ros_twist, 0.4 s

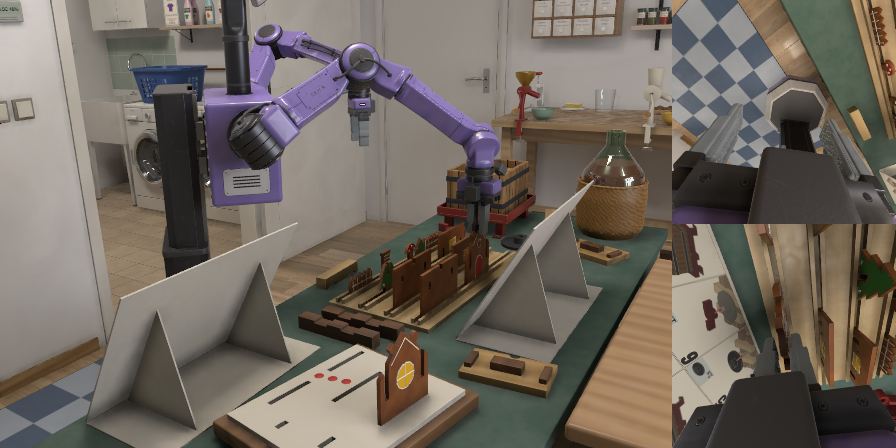R 604 -287 149, 0 0 -100, -65 76 0, 17. L 424 164 310, 0 -1 -100, -1 -100 1, 94. Camera -14 -1664 625, 18 94 -29, 98 -20 -4

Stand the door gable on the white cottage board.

right_twist: {linear: {x: 0.001, y: 0.000, z: -0.002}, angular: {x: 0.00, y: 0.00, z: 0.00}}
right_gripper: {position: 0.017}
left_twist: {linear: {x: 0.000, y: 0.000, z: 0.000}, angular: {x: 0.00, y: 0.00, z: 0.00}}
left_gripper: {position: 0.094}
